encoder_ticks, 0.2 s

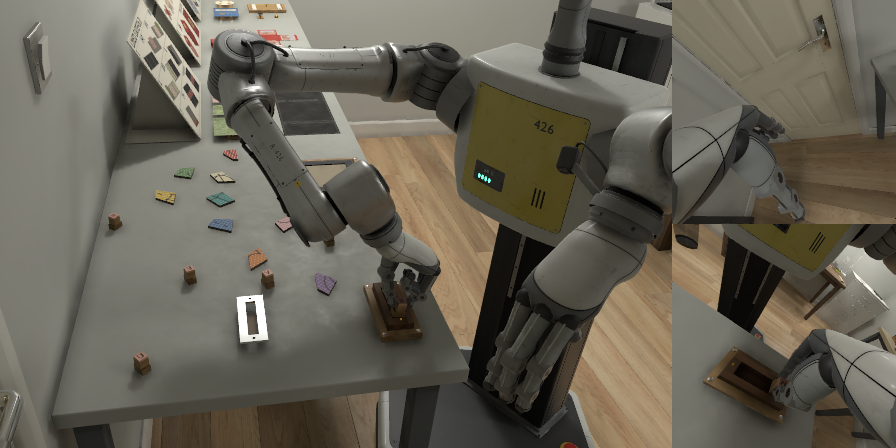R joints 92 43 -95 108 -55 58 100, 396 1 54, 10 -4 -99, -83 55 -10, 3, tips 16 38 134, 17 65 136, 7 49 68, -11 47 60. L joints 60 78 -22 112 -103 95 -137, 551 308 264, 0 0 -100, -100 0 0, 104, tips 9 10 133, 25 -112 135, 6 -113 135, -11 -113 131. Torso joints 597. Base. Camera 1017 501 705, -57 -62 -54, -75 66 4
3097,2532,968,3280,1427,2703,3190,3,16,38,134,17,65,136,7,49,68,-11,47,60,2731,2933,1798,3318,877,3126,484,104,9,10,133,25,-112,135,6,-113,135,-11,-113,131,597,0,0,2048

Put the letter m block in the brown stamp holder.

3047,2542,988,3249,1478,2730,3124,1,17,48,131,18,55,132,7,49,68,-11,47,60,2732,2932,1797,3318,876,3126,484,104,9,10,133,25,-112,135,6,-113,135,-11,-113,131,597,0,0,2048
